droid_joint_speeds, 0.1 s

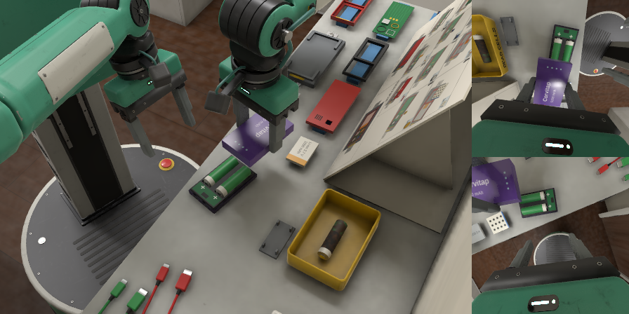R joints 107 6 -93 130 -94 86 -63, 343 53 72, 30 4 -95, 13 -99 0, 75. L joints 104 45 -94 125 102 -89 -3, 446 155 90, 0 0 -100, -99 -12 0, 59. Torso joints 518. Camera 861 -170 704, -51 34 -79, 61 79 -5

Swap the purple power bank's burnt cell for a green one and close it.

[0.10, -0.13, 0.02, 0.30, -0.12, 0.11, 0.43, 0.32, -0.09, -0.52, -0.09, -0.25, -0.11, 0.15, 0.25, 0.59, 0.001]
